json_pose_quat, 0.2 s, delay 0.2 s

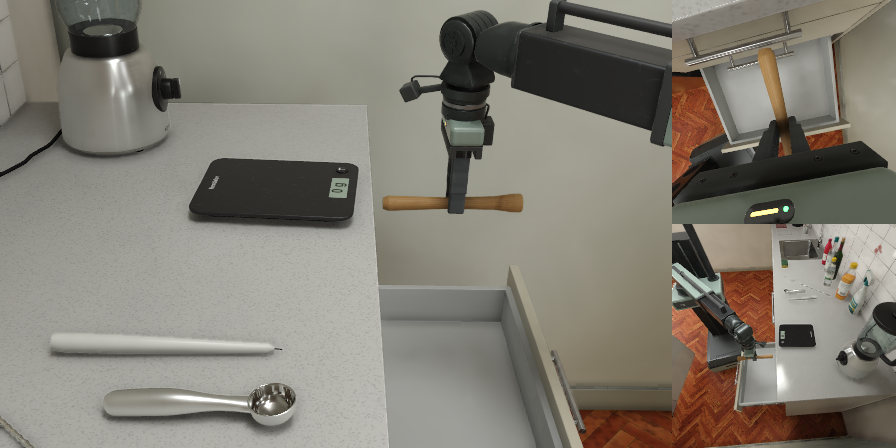R 659 346 855, 0 0 -100, 97 -23 0, 18. Camera -339 771 1418, 85 -20 -49, -23 -97 1
{"arm": {"position": [0.659, 0.346, 0.855], "rotation": [0.001, -0.785, -0.619, 0.000], "gripper": 0.018}}

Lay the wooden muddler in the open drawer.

{"arm": {"position": [0.659, 0.346, 0.807], "gripper": 0.010}}
